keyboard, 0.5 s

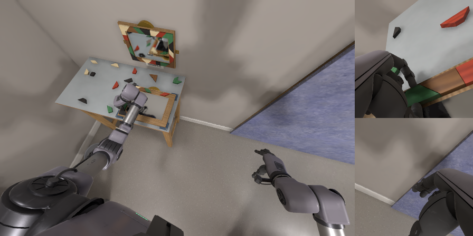R 376 618 27, 0 100 0, 42 0 91, 96, tips 15 -12 123, 26 105 124, 5 106 125, -16 106 122, -40 102 103. L -359 742 412, -2 100 0, 100 2 -9, 15, tips 16 -24 108, 22 -65 110, 5 -45 63, -12 -43 56, -28 -40 51. Base. Head 25 67. Camera 757, 0 92 39, 100 0 0

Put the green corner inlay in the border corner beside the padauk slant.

L> a1 r21 s5 z11 thumb -1 6 0 index 1 -9 0 middle 0 2 8 ring 0 2 7 little 0 3 7
